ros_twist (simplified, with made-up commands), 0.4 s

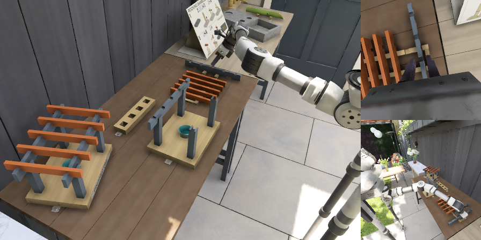R 903 -308 74, 45 6 -89, 14 -99 0, 29. Camera 304 932 828, 41 -64 -65, -82 -57 4

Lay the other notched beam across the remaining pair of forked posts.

twist: {linear: {x: 0.003, y: 0.003, z: -0.018}, angular: {x: 0.00, y: 0.00, z: 0.00}}
gripper: {position: 0.029}
